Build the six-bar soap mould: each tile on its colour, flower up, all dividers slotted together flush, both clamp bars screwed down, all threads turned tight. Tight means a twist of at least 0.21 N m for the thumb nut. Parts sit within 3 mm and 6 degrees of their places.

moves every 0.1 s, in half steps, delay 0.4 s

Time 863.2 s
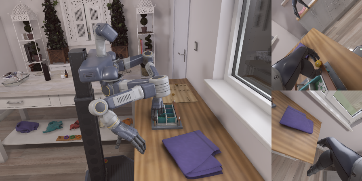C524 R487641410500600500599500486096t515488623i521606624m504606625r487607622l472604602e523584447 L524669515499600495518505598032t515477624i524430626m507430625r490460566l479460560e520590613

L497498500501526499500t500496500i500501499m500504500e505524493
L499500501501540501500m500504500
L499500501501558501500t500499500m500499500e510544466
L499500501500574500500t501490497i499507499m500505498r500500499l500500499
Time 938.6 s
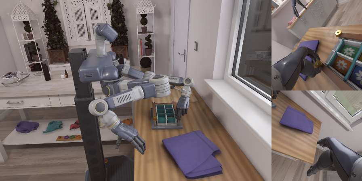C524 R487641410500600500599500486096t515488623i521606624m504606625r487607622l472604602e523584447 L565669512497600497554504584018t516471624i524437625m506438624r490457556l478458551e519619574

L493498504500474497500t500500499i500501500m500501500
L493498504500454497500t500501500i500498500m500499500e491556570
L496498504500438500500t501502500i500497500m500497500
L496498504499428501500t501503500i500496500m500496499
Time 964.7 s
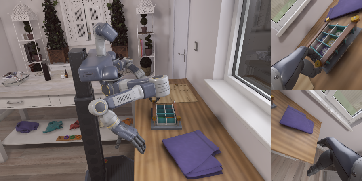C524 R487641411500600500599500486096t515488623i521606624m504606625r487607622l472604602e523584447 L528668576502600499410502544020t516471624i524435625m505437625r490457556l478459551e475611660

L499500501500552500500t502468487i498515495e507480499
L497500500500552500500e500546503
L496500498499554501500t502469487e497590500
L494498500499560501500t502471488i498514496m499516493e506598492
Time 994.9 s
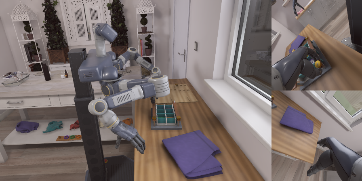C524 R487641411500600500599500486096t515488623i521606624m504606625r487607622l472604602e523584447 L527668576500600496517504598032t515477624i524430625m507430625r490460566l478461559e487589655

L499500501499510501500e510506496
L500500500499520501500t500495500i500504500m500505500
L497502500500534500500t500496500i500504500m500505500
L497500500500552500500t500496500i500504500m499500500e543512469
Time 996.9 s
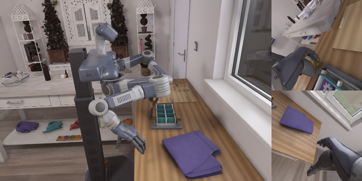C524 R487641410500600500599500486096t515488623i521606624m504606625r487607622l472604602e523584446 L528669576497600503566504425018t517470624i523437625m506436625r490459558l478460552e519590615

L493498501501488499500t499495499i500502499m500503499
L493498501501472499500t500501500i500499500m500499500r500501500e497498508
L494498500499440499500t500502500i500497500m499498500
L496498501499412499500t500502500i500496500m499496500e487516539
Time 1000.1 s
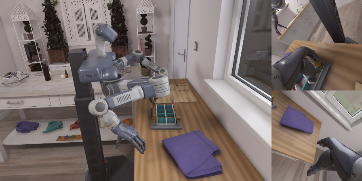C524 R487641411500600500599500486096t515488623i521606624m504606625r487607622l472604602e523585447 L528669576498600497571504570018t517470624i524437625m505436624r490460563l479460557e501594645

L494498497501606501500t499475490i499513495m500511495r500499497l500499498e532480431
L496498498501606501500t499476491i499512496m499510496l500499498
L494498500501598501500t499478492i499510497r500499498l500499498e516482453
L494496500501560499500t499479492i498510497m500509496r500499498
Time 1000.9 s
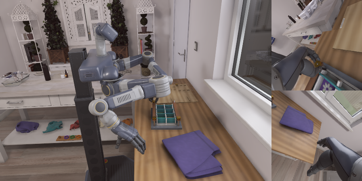C524 R487641410500600500599500486096t515488623i521606624m504606625r487607622l472604602e523584446 L528669575497600503567504426018t517470624i524437625m505436625r490459557l478459552e519589615

L493496501500488500500t500494498i500502499m500502499
L493496501497472500500t501501500i500499500m500499500r500501500
L494496503497442500500t501502500i500498500m500498500r500501500e492512527
L494498503500412500500t501502500i500496500m500497500e485514540
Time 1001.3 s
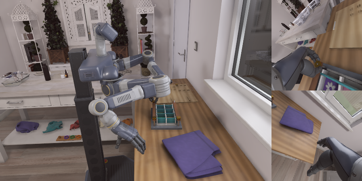C524 R487641410500600500599500486096t515488623i521606624m504606625r487607622l472604602e523584446 L528669575498600504564504423018t516470624i524437625m506436625r490458556l478458551e519589615

L497500503500400500500t500503500i500496500m500496500e479516551
L500500503500398500500t500503500i499495500r500500503l500501501
L498500504499398501500t499503500m500497500r500501503l501503503e463514569
L498500504497398500500t499501500r500501507l500502504e451506577
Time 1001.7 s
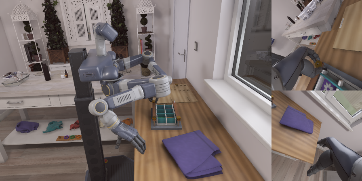C524 R487641410500600500599500486096t515488623i521606624m504606625r487607622l472604602e523584446 L527668575497600502585504448024t516473624i524435625m506434625r490458556l478458551e518592620

L497498503500398500500l501501506e444498575
L497498503500398500500
L497500503500398500500r500500502l501500504e427492572
L499498501499398499500r500500502l500500502
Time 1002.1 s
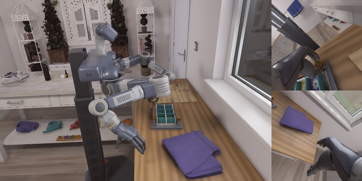C524 R487641410500600500599500486096t515488623i521606624m504606625r487607622l472604602e523584446 L527668575495600499599505513031t516477624i524430625m506431625r490459558l478459552e512594631

L497498503499400499500e421474556
L496498501499406499500r500500502
L496500501500442500500
L497500500499480501500
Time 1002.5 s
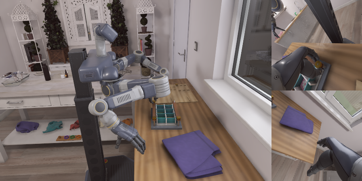C524 R487641410500600500599500486096t515488623i521606624m504606625r487607622l472604602e523584447 L527668575497600497561504579032t515477624i523430625m506430625r490460564l479461558e498593647

hold
hold
hold
hold
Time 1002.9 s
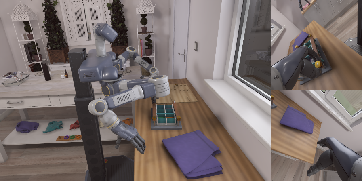C524 R487641411500600500599500486096t515488623i521606624m504606625r487607622l472604602e523584447 L527668576500600495502505600032t515477624i523430625m506430625r491460566l479461559e484587656

L497498500500504497500t500495500i500507500m500504500
L499500501500510497500i500509500
L500500500501522499500i500504500m500504500e520506490
L500500500501534499500t500496500i500503500m500504500
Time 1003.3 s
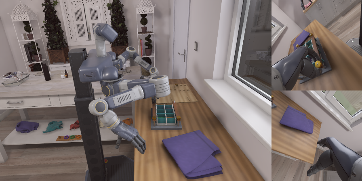C524 R487641411500600500599500486096t515488623i521606624m504606625r487607622l472604602e523584447 L528668575499600495500505600032t515477624i523430625m506430625r491460566l479461559e484588657

L500500500501550499500t499501500i500499500m500504500
L500500500500568500500t499499499m500501500e554526467
L500500500501586501500t500487496i499506498m500504498r500500498l500500499e572518448
L497500500503598500500t502476492i499512496m500508496r500500497l500500497e577514436
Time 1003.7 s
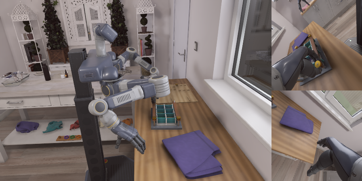C524 R487641411500600500599500486096t515488623i521606624m504606625r487607622l472604602e523584447 L527668575500600495509505599024t516473624i523436625m506433625r491460566l479461559e486589656

L497500500501602499500t502479494i499511497l501500497e574510427
L497498500501604501500t502478492i498512496m500509496r499500497e570500417
L496498501501604501500t502475491i497513496m500511496r499500497l501499498
L496498501503604500500t502472489i497515495m500512495l500500498e549496423
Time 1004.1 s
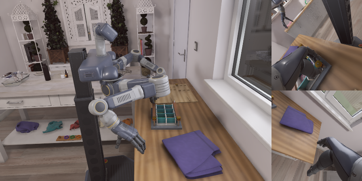C524 R487641411500600500599500486096t515488623i521606624m504606625r487607622l472604602e523584447 L528668575498600496556504583022t515472624i524435625m506436625r491460566l479461559e497593649

L496498501501604499500t503469487i497517494m500514494r500500497l500500498e542486424
L496498501501604499500l500500498e530478435
L496498501501604499500t502476491i498513496m500510496r500499497l500499498
L497498503503596500500t501478492i498512496m499508496r500499497l500499498e515480454
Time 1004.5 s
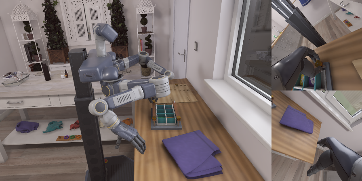C524 R487641410500600500599500486096t515488623i521606624m504606625r487607622l472604602e523584447 L528669575496600499598504518019t516470624i524436625m506437624r490460562l479460556e511595632

L497498503501560501500t501480493i499511497m499507497l500499498
Lt500481494i499510497m500507497r500499498
Lt501478493i498512497m500508497l500499499
Lt501476491i498513496m500509496r500499499
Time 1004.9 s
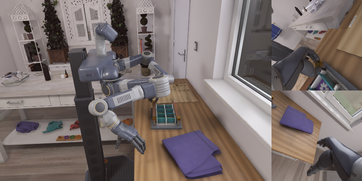C524 R487641410500600500599500486096t515488623i521606624m504606625r487607622l472604602e523584446 L528669575498600503582503442018t516470624i523436625m506437624r490460559l478460553e518591618

Lt501480494i498510497m500508497
L497498503500488500500t501493498i500503499m500502499
L497498503499472501500t500501500i500499500m500499500r500501500l500501500
L498498504497440500500t501502500i500497500m500498500e493514525
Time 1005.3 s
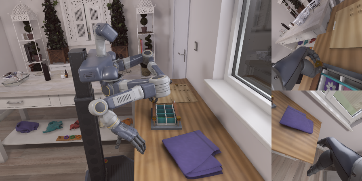C524 R487641410500600500599500486096t515488623i521606624m504606625r487607622l472604602e523584447 L528668575498600504563504423019t515470624i524436625m506437624r490458556l478459551e519589615

L498498504499412499500t501503500i500496500m500497500
L497500503500400500500t501503500i500496500m500495500e479516551
L497500503499398501500t501503500m500497500
L498500504500398500500e461512570
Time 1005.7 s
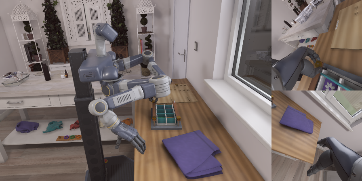C524 R487641410500600500599500486096t515488623i521606624m504606625r487607622l472604602e523584447 L528668575497600503575504434022t514472624i525435626m505436624r490459556l478459551e518591618

L499500501500398500500i500499500m500499500r500501502l501501503e454502571
L497500500499398499500i499499500m501499501r500500505
L497498503499398499500m501498501r500501505l501501506e433498578
L497498503497398500500
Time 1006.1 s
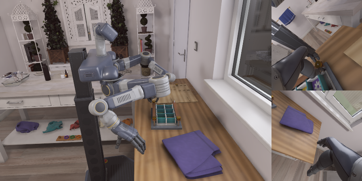C524 R487641410500600500599500486096t515488623i521606624m504606625r487607622l472604602e523584446 L528668576496600501600504493029t515475624i525431625m505432624r490459556l478459551e514594627

L497498503497398500500r500499504l500501504e422484566
L499498501499400499500t499500500r500499504
L497500503500406500500l500500502e433466539
L496500501500442500500
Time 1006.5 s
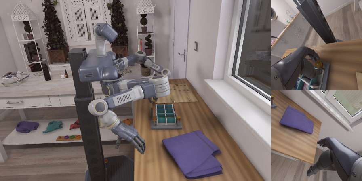C524 R487641410500600500599500486096t515488623i521606624m504606625r487607622l472604602e523584447 L528668575497600498575504566031t516476624i524430625m506431625r490460560l478460555e502594644

L497498500499480499500r500501501
hold
hold
hold
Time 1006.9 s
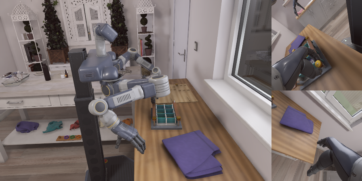C524 R487641411500600500599500486096t515488623i521606624m504606625r487607622l472604602e523584447 L528668576499600496509504599032t515477624i524430625m506430625r490459565l478461559e486589656

hold
L497500500500504500500t500495500i500505500m500505500
L499502499500510500500
L500502500500522500500i500505500m500505500
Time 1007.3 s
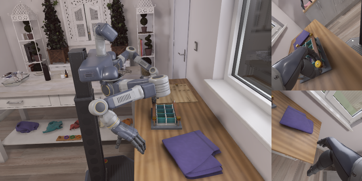C524 R487641411500600500599500486096t515488623i521606624m504606625r487607622l472604602e523584447 L528668576500600495500505600032t515477624i524430625m506430625r490460566l478461559e484587657

L500500500500534500500t500499500i500505500m500505500
L499500501501550501500t501489497i499506498m500505498r500499499l501500499e541516476
L499500501501568499500t502476492i498511496m499511495r500500497l501500497
L500500500501586499500t503467486i498515494m499515492e569522451
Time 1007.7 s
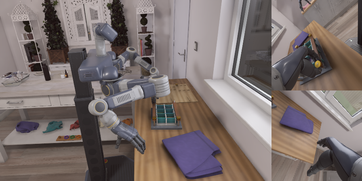C524 R487641411500600500599500486096t515488623i521606624m504606625r487607622l472604602e523584447 L528669575500600495509505599024t515473624i524434626m506434625r490460566l478461559e486590656

L499498499500598500500t502472489i498513495m499513494r500500497e578516434
L499498499500602500500t502470487i498515494m500515493r500500497l500500498e579504420
L497498497501604501500l501500498
L497498497501604501500t501471488i498514495m500514494r500500497l501499498e562500417
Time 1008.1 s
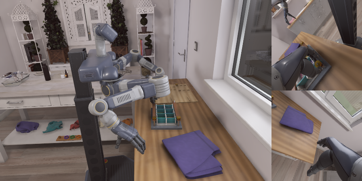C524 R487641411500600500599500486096t515488623i521606624m504606625r487607622l472604602e523584447 L528669576498600497556504583018t516470624i523437625m506436625r490460564l479461557e497594649

L496498498500604500500r500500497l500499498e550490422
L496498498500604500500t500473489i498513496m500513494l500500498e540484425
L496498498501606499500t500474490i498512496r499499497l500500498
L494498500501606499500t499475490m500512494l500499498e524484440
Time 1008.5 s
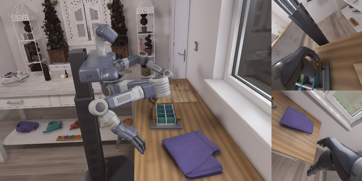C524 R487641411500600500599500486096t515488623i521606624m504606625r487607622l472604602e523585447 L528669576496600499596505528018t517470624i524437625m506436625r491460561l479461555e508596637

L496498501500598500500t499476491i498511496m499511495
L496498501500560500500t498477491i499511496r500499499l500499499
Lr500498499
L496498501500504500500
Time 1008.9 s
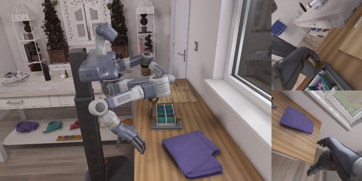C524 R487641410500600500599500486096t515488623i521606624m504606625r487607622l472604602e523584446 L528669575496600502582504443018t517470624i523437625m507436625r490459557l479460552e518592618

Le500492497
Lt499475490m500512494
Li498511496m500513494
L496498501501498499500t500480493i498509497m500510496
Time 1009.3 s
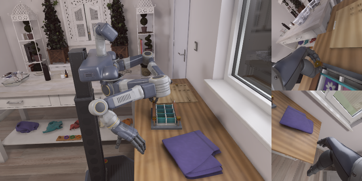C524 R487641410500600500599500486096t515488623i521606624m504606625r487607622l472604602e523584446 L528669575497600503564504423018t516470624i524437625m506436625r490458556l478459551e519591615

L494496503501488499500t500493498i499503499m500504499
L494494503500472497500t500501500i500499500m500499500
L494496503499440499500t500502500i500498500m499498500e493512522
L494496503499412499500t500502500i500497500m499497500
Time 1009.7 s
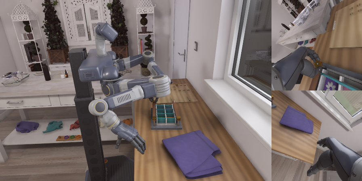C524 R487641410500600500599500486096t515488623i521606624m504606625r487607622l472604602e523584446 L528669575497600503563505423018t515470623i524437625m506436625r490458556l478459551e519590615

L497498503499400499500t500502500i500496500m500496500e479514551
L498500504500398500500t501502500m500497500
L498500504500396500500e461510570
L497500503499396499500
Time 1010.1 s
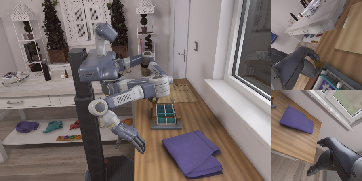C524 R487641410500600500599500486096t515488623i521606624m504606625r487607622l472604602e523584446 L527668575497600503585504448024t515473624i524435625m506434625r490458556l478459551e519591618

L497500503499398499500t500501500i500499500m500499500r500500503l500500502e444502575
L499500501499400499500m501499500r500501504l500501503
L499498501499400499500r500501503e427494574
L497498503499398499500i500499500r500503504l501503503e422482566
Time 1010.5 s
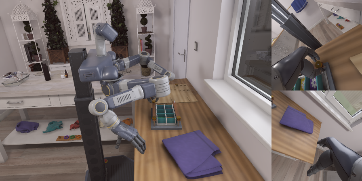C524 R487641410500600500599500486096t515488623i521606624m504606625r487607622l472604602e523584447 L527668575496600500597504523029t516476624i524432625m505431625r490458556l478459551e512594631

L497500503499398499500r500502504l501502503
L497500503499406499500l501501503e429470543
L499498501499442499500r500500502
L497500500499480499500r500500502l500500502
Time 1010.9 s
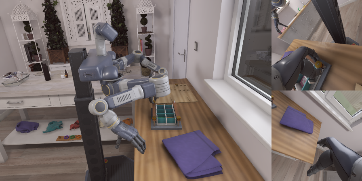C524 R487640410500600500599500486096t515488623i521606624m504606625r487607622l472604602e523584446 L528668575498600497553503585031t515476624i524431625m506430625r490459560l478460554e498594648

Lr500500502
Ll500500502
Lr500499501
L496500501
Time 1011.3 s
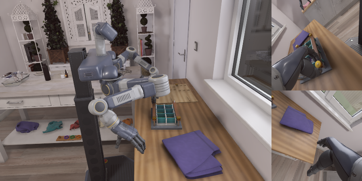C524 R487641411500600500599500486096t515488623i521606624m504606625r487607622l472604602e523583446 L527668576500600496501504600031t515476624i524430625m506430625r490460564l479461557e484588657

hold
hold
L497500500
hold
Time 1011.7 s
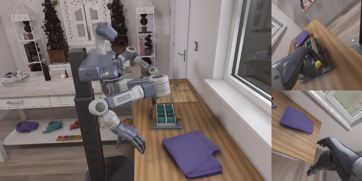C524 R487641411500600500599500486096t515488623i521606624m504606625r487607622l472604602e523584447 L528668575501600496501504600031t515476624i524430625m506430625r490460565l479461559e484588657

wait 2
L499500501500504500500t500496500i499504500m500505500
L500500500500510500500
L500500500499522501500m500505500e517512492
L500500500499534501500t499497500i500503500m500505500
L500500500500550500500t499502500i500503500
L500500500500566500500i500503500m500499500e554520464
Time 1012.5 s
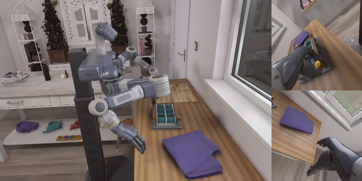C524 R487641411500600500599500486096t515488623i521606624m504606625r487607622l472604602e523584446 L527668576501600496502504600030t516476624i524431625m506431625r490460566l479461559e484588657

L500500500500580500500t500495499i500501500m500503499
L499498501501586499500t501481495i499506498m499509496r500500498l500499498e569514442
L499500501501588499500t503471490i498513496m499515494r500500497l501500497
L496500501501590501500l501500497e563504432
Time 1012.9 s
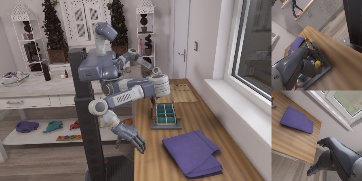C524 R487641411500600500599500486096t515488623i521606624m504606625r487607622l472604602e523584446 L528668575499600495528505596023t516474624i523435625m506436626r490460566l479461559e489593654

L496498501501590501500i498514495r500500497l501499497e557496429
L496498501501582499500t502471488i498515494m500514493r500500497l501500498
L497498503501550499500t502470488m500515493l500500498
L497498503500518500500t502471489i498514495m500514494r500500497l500500498
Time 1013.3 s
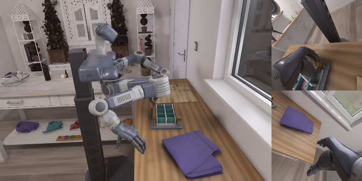C524 R487641410500600500599500486096t515488623i521606624m504606625r487607622l472604602e523584447 L528669575497600497579504561019t516471624i523436625m506438625r490460564l479461558e503596643

Lt500479493i498511497m500510496l500500498
Lt500482494i499509497m500509496r500499497l500499498
Lt501480493i499510497m500510496l500499498
L497498503500502500500t501478492i498511496m500511495e503494494
